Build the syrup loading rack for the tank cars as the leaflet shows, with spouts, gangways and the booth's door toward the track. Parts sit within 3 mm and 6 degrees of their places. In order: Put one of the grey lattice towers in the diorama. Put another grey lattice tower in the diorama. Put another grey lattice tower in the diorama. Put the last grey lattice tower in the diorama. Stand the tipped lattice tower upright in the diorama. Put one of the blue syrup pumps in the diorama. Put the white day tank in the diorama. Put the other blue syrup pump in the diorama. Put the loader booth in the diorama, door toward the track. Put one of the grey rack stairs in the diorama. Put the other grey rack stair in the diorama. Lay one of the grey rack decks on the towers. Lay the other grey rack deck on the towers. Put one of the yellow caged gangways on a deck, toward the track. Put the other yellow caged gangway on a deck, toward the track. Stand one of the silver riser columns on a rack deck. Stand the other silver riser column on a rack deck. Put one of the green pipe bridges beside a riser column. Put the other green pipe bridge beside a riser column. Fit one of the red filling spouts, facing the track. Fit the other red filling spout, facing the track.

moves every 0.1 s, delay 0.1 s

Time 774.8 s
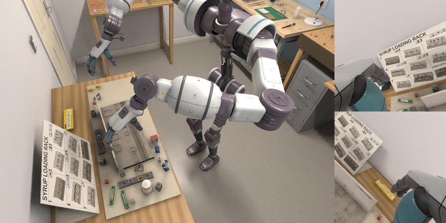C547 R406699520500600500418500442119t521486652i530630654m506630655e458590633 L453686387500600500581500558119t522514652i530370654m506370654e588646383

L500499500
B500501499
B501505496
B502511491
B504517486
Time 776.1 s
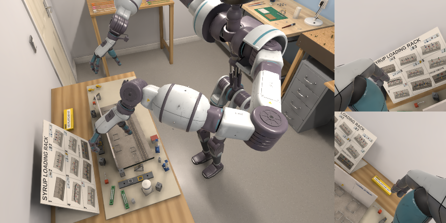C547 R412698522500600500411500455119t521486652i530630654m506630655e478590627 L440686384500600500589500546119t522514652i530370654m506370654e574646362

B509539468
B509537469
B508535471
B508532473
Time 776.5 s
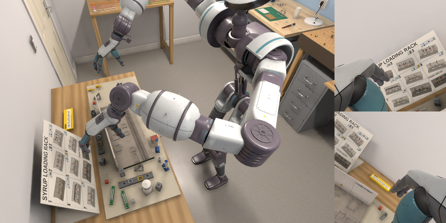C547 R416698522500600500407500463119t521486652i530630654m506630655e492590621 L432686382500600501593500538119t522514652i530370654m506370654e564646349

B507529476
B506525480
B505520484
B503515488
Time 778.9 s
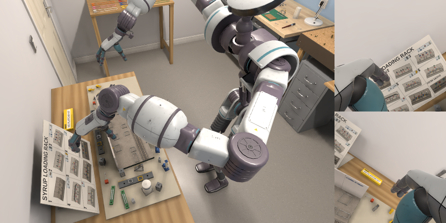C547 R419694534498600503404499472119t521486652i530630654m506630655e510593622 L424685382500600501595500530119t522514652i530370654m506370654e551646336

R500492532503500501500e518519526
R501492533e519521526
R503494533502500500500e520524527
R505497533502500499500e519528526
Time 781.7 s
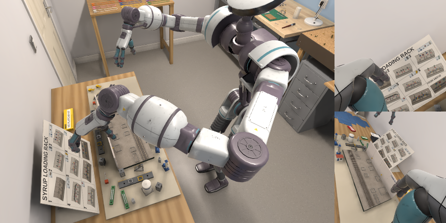C547 R438701544501600501450501413119t521486652i530630654m506630655e522691640 L424686382500600501595500530119t522514652i530370654m506370654e551646336

R501498495e496506495
hold
R500500499
hold
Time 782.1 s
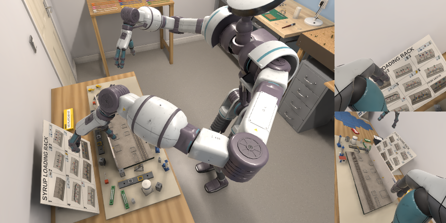C547 R438700542500600500453500412119t521486652i530630654m506630655e520694638 L424685382500600501595500530119t522514652i530370654m506370654e551646336

R500501500500499500500
R500500500
hold
Li499500500m500508500
Li496500500m500532494
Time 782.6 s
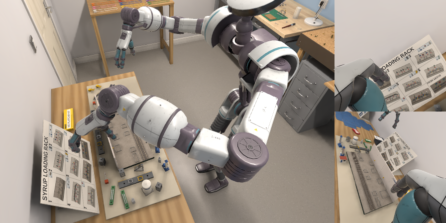C547 R438700542500600500454500411119t521486652i530630654m506630655e520694637 L424686382500600501595500530119t522514652i530370654m506370654e551646336

Li493500499m501561471
Li493500499m502563446
Lm502538453
hold
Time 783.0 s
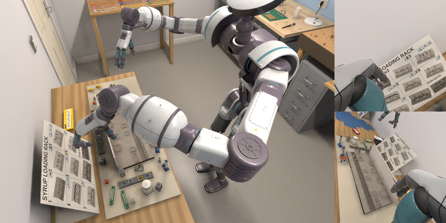C547 R438700542500600500454500411119t521486652i530630654m506630655e520694637 L424686382500600501595500530091t522514652i523371653m507433624e551646336

Lm501503491
Lm501501493
hold
Lm500500497
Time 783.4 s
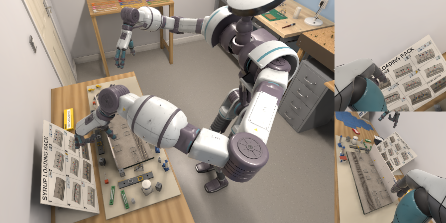C547 R438700542500600500454500411119t521486652i530630654m506630655e520694637 L424686382500600501595500530085t522514652i522371653m509446596e551646336

hold
hold
L501505500t500497501i500510502
L503510500t500493501i500514502
L504514500500499500500t500490501i500515501
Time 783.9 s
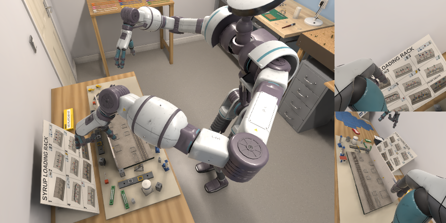C547 R438700542500600500454500411119t521486652i530630654m506630655e520694637 L424687382500600501595500530081t522512652i522377654m509446593e551646336

L505516499t500490500i500512500
L506518500500499501500t500490500i500510500
L507521500500499501500t500490500i500510500
L507523501500498500500t500489500i500510500
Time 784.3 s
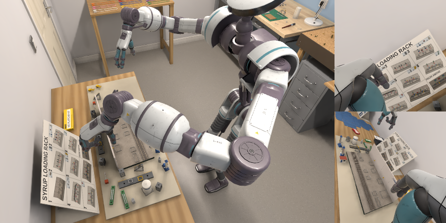C547 R438700542500600500454500411119t521486652i530630654m506630655e520694637 L426693382499600500595501531059t522499653i522393655m509446593e553649335

L507526500500498500500t500489500i500511500e506507497
L508528500t499489500i500511500
L509530500499498501500t500489500i501511500
L510532500t500489500i500505500
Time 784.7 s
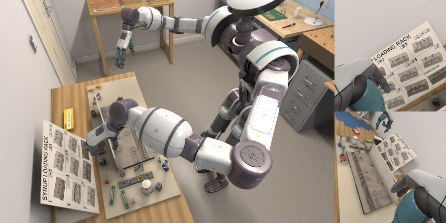C547 R438700542500600500454500411119t521486652i530630654m506630655e520694637 L429704381499600500594501533039t521485653i522407655m509446593e556653333

L511533500500498501500t500490500i500505500
L511534500500498500500t500495500i499500500
L511534500500498500500t500496499i501509499m500500499e507511498
L510533500500498501500t500501500i500501500m500499500e507510498
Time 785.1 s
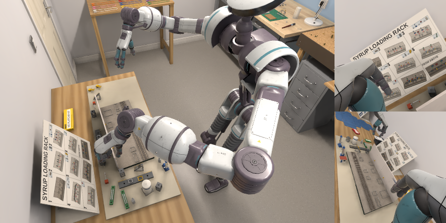C547 R438700542500600500454500411119t521486652i530630654m506630655e520694637 L434717381498600499593502536026t521475653i522412655m509446593e559659332

L509531500500498501500t500498500
L510531501500498500500t500498500i500502500
L508528500499498501500t501488498i502512497m500500497
L508526500t500498500i500499500m500501500
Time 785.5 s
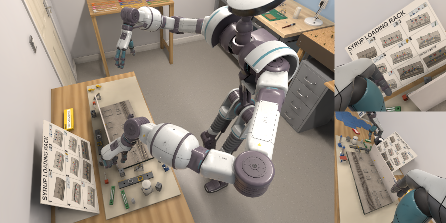C547 R438700542500600500454500411119t521486652i530630654m506630655e520694637 L437730381497600499592503539022t522473653i523416654m509445593e561664331

L508526500500499501500
L508524500500498500500m500500502e504507500
L507523500t500501501
L506520500
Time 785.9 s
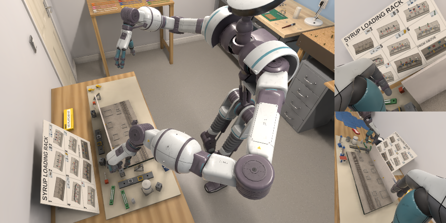C547 R438700542500600500454500411119t521486652i530630654m506630655e520694637 L440740381496600499591504541021t521471653i523413654m509446593e564668331

L506520500500499501500
L506518500
L505516500500499501500
L503509500
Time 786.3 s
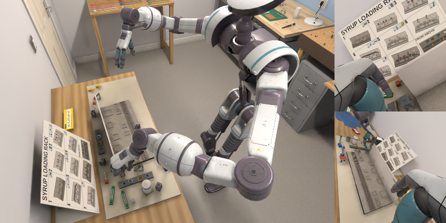C547 R438700542500600500454500411119t521486652i530630654m506630655e520694637 L443747381496600498591505542021t521471654i523413655m509446593e565672331

hold
L500500500
hold
hold
L493504506500499500500
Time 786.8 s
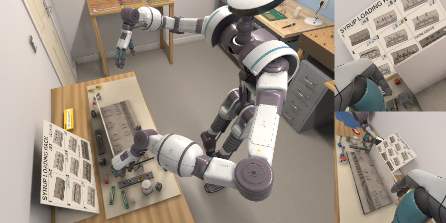C547 R438700542500600500454500411119t521486652i530630654m506630655e520694637 L443749381495600498590505542021t521471654i523413655m509446593e565673331

L487508511
L486514513499499499500e479506509
L489515508e484505507
L494514505e491505505
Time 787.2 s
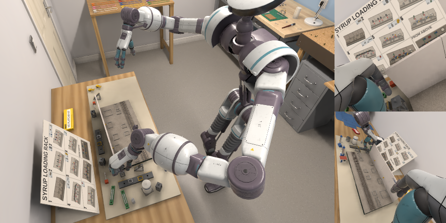C547 R438700542500600500454500411119t521486652i530630654m506630655e520694637 L439753385496600498590504544021t521471654i523413655m509446593e560675334

L498512502
hold
L501504499
hold
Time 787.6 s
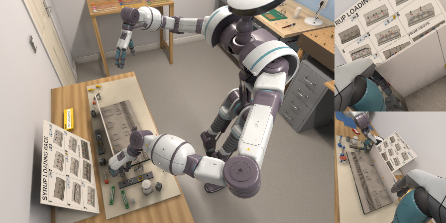C547 R438700542500600500454500411119t521486652i530630654m506630655e520694637 L438757385496600498590504544021t521471654i523413655m509446593e558677336

hold
hold
L500500501500501500500t500495499i500502500
Lt500494499i500504500
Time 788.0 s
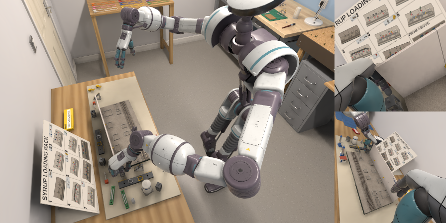C547 R438700542500600500454500411119t521486652i530630654m506630655e520694637 L438757385496600497590505544021t522471654i523413655m509446593e558677335

Lt500494500
Li501504500
Lt500498500i501504500
Lt499496500i500504500
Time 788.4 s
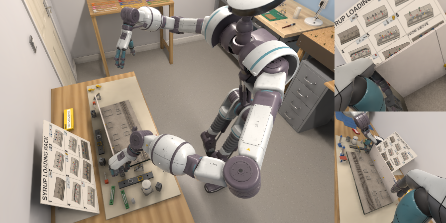C547 R438700542500600500454500411119t521486652i530630654m506630655e520694637 L438757386496600498590505543012t522464653i523418655m509446593e558677335

Lt500496500i500504500
Lt500496500i500504500
L501497500t500496500i500504500
L501494500t500499500i500501500
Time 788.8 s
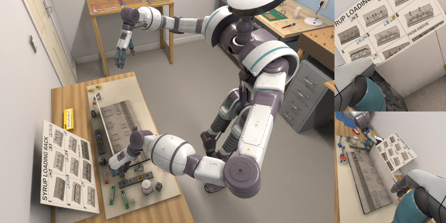C547 R438700542500600500454500411119t521486652i530630654m506630655e520694637 L438757386496600498590505543007t521461653i523422655m509446593e558677335

L500489500t501495498i501504498m500500497
L500488500i501505498m500501496
L500491500t501493499i501506499m500501496
Lt500494499m500500496
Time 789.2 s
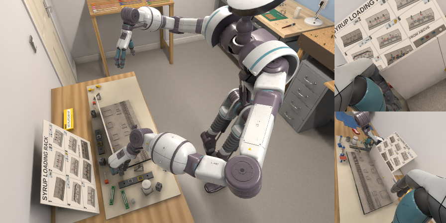C547 R438700542500600500454500411119t521486652i530630654m506630655e520694637 L438753386496600497590505543005t522460653i524422654m509446590e559676335

Lm500500496
Lm500500496
Lm500500496
L500493500
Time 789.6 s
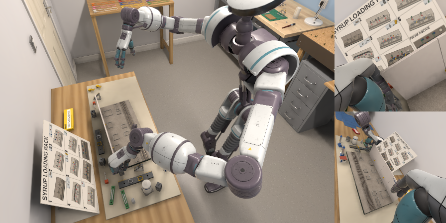C547 R438700542500600500454500411119t521486652i530630654m506630655e520694637 L438753386496600498590505543005t521459653i524422655m509446585e559675335

L500482500m500499497
L499469500e502484496
L500461500e502481495
L500454502e503479495
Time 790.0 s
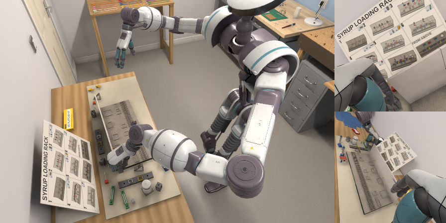C547 R438700542500600500454500411119t521486652i530630654m506630655e520694637 L438744386496600498590505543005t521459653i524422655m509445582e559672334

L502450504501500500500e503479495
L504451512501500502500e503481496
L510465525502500505500e503490498
L514487537503500507500e501503500
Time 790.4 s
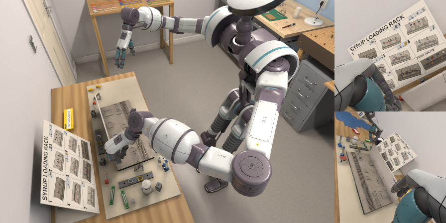C547 R438700542500600500454500411119t521486652i530630654m506630655e520694637 L439725389494600499590506543005t521459653i524422655m509445582e560664332

L515511542503500507500e499514502
L515531540503500506500e496524504
L512536537503500506500e496526506
L511535531503499506500e497525506
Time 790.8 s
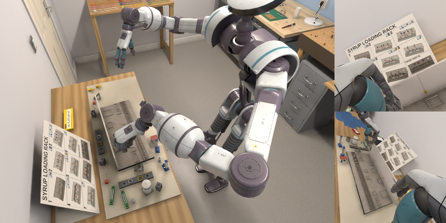C547 R438700542500600500454500411119t521486652i530630654m506630655e520694637 L445730405484599503589513543005t521459653i524422655m509445582e560668333

L510531528502500506500
L510530525502500505500
L509528522502500504500
L506524517501500503500
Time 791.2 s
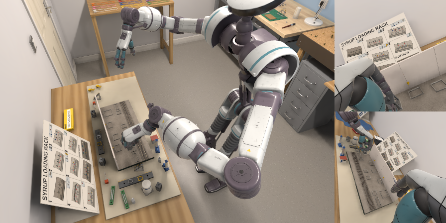C547 R438700542500600500454500411119t521486652i530630654m506630655e520694637 L449742416477597506588518544005t521459653i524422655m509445582e559678335

L505522513501500502500e497514505
L503516509501500502500e498509504
L502508504
hold
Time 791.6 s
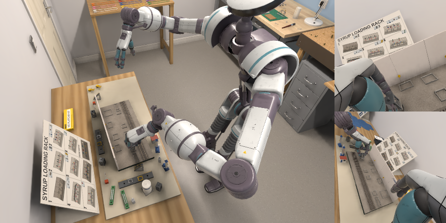C547 R438700542500600500454500411119t521486652i530630654m506630655e520694637 L451750421474596507587521545005t521459653i524422655m509445582e558685338

hold
L500501500
hold
L500502500500499500500
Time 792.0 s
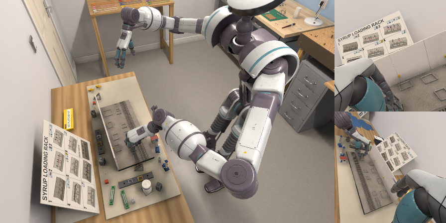C547 R438700542500600500454500411119t521486652i530630654m506630655e520694637 L451750421474596507587521545005t521459653i524422655m509445582e558685338

L500503500
L500505500500499500500
L500505500
L500505500t502495498m500500499
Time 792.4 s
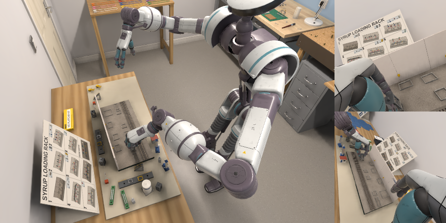C547 R438700542500600500454500411119t521486652i530630654m506630655e520694637 L451752421473596507587521546005t521459653i524422655m509445582e558686338

L500503500
L501502499
L502501498
L503500498
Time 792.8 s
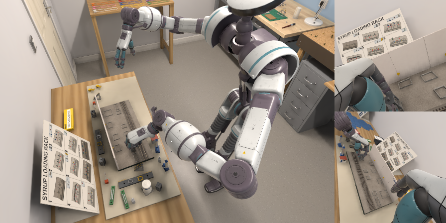C547 R438700542500600500454500411119t521486652i530630654m506630655e520694637 L451753420473596507586521546005t522460653i524423655m509445581e558687338

L503500499500500499500
L499501501498500494500
L494501502495500488500
L491501505494500484500e467487513
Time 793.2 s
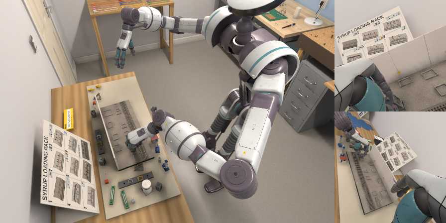C547 R438700542500600500454500411119t521486652i530630654m506630655e520694637 L451753420478597505587518545005t522459653i524423655m509445581e558686338

L490502505494500485500e467487515
L494501504496500490500
L498500501
hold
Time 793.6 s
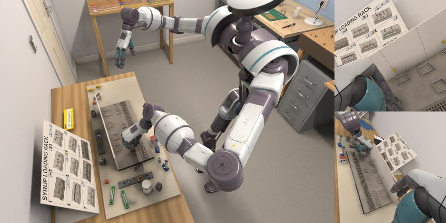C547 R438700542500600500454500411119t521486652i530630654m506630655e520694637 L449754422495600498589506545005t522459652i524423655m509445581e547682343

hold
hold
Lt500497500i500503499
L499501500t500499500i500499500
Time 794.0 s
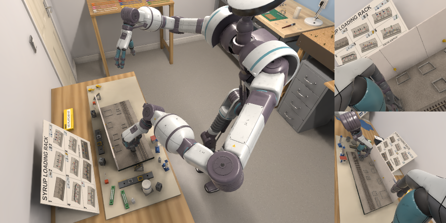C547 R438700542500600500454500411119t521486652i530630654m506630655e520694637 L449753421495600498589506544005t522459653i524423655m509445581e546682344

L500501500t500501500
Li500499500
Lt500501500i500499500
Lt500501500i500499500
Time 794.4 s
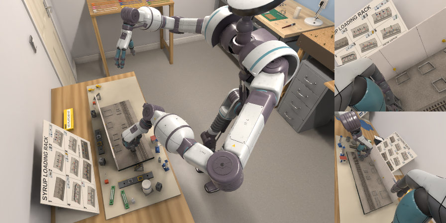C547 R438700542500600500454500411119t521486652i530630654m506630655e520694637 L449754421495600498589506544007t522461653i524421655m509445581e546682344

Lt500505500i499495500m500500501
Lt500511500i499492500m500500503
Lt500508500m500503506
Lm500501509
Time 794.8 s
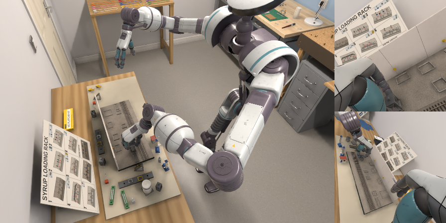C547 R438700542500600500454500411119t521486652i530630654m506630655e520694637 L449754421495600498589506545018t522468653i523415655m509445583e546682344

Lm500500508
hold
hold
Li500501500m500500501
hold
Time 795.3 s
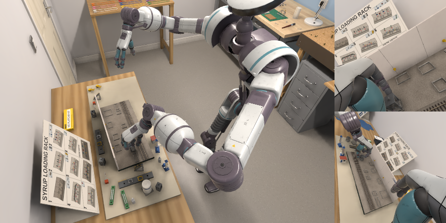C547 R438700542500600500454500411119t521486652i530630654m506630655e520694637 L449754421495600498589506545020t522471653i523413655m509446592e546682344

Lm500500501
L500495500
L500486500
L499476500500499500500
L498469499500498500500e496485498
L495464497500495499500e491482500
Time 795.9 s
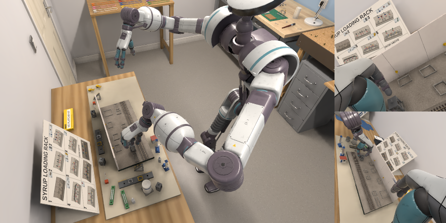C547 R438700542500600500454500411119t521486652i530630654m506630655e520694637 L449749421494600498589506545020t522471653i523413655m509446593e546680343

L489459494500489499500e485482505
L481461491500481499500e477486512
L473469488500475500500e470490519
L470480486499471499500e466496524
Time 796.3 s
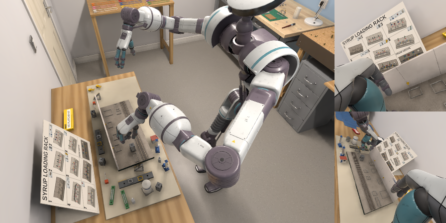C547 R438700542499600500454500411119t521486652i530630654m506630655e520694637 L445733419495600498582505557020t522471653i523413655m509446593e541673345

L468486485499470499500e465499528
L469489485499470499500e466500529
L470493485499470500500e467498529
L473497486499472500500e468488528
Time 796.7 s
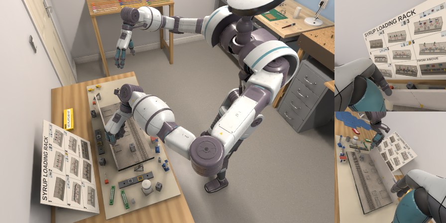C547 R438700542500600500454500411119t521486652i530630654m506630655e520694637 L433726413497600497553504585020t522471653i523413655m509446593e529672355

L474498487499474500500e470477526
L476500487499477500500e473474525
L478506489499479500500e476481525
L483512491499483500500e481487521
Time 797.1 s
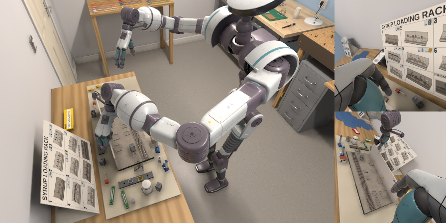C547 R438700542500600500454500411119t521486652i530630654m506630655e520694637 L423726408499600496519504598020t522471653i523413655m509446593e517666365

L489519494500489500500e487491516
L495520496500494500500e493495509
hold
L500503500
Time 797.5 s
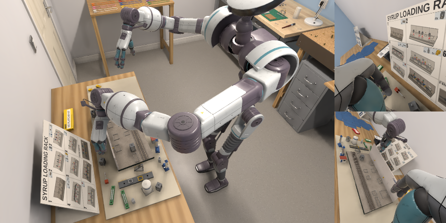C547 R438700542500600500454500411119t521486652i530630654m506630655e520694637 L418732405500600496501504600020t522471653i523413655m509446593e512662372

hold
hold
L497511499
L494522498500501500500
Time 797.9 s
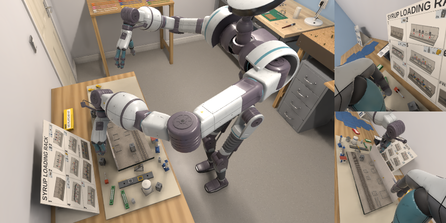C547 R438700542500600500454500411119t521486652i530630654m506630655e520694637 L418733405500600496501504600020t522471653i523413655m509446593e512662372

L492531497
L491531496
L491529495500501501500e497512508
L492528496e497510507
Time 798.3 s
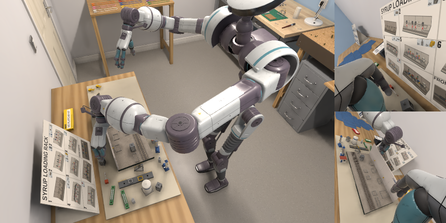C547 R438700542500600500454500411119t521486652i530630654m506630655e520694637 L415743404500600496502504600020t522471653i523413655m509446593e510667375

L493522497
L495522498
L496517498
L497512499
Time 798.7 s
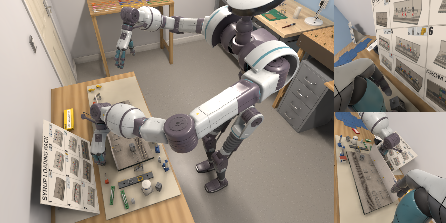C547 R438700542500600500454500411119t521486652i530630654m506630655e520694637 L412753403500600496502504600020t522471653i523413655m509446593e509672378

L499507500
hold
hold
L501501500i500503500
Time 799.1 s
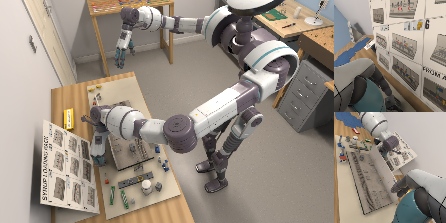C547 R438700542500600500454500411119t521486652i530630654m506630655e520694637 L411756403500600496502504600020t522471653i523413655m509446593e509674379

Lt500496501i501506500
Li501506500
L500500500t500496500i501506500
Lt500494500i500506500
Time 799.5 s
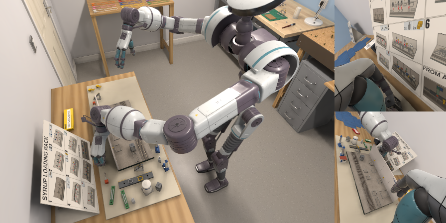C547 R438700542500600500454500411119t521486652i530630654m506630655e520694637 L411757403499600496502504600014t522467654i524419655m509446593e509674379

Li500506500
Lt499495500i500506500
Lt499495500
L500497500t500496499i501504499
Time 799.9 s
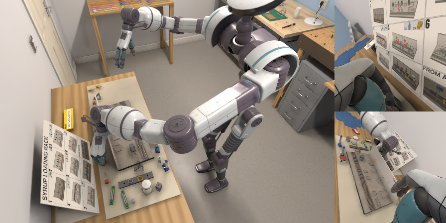C547 R438700542500600500454500411119t521486652i530630654m506630655e520694637 L411757403499600496502504600007t521463654i524425656m509446593e509674379

L500494500t501493498i501507498m500500496
L500490500t501494498
L500488500t501491498i501509498m500500496
L500491500t501492498m500500496
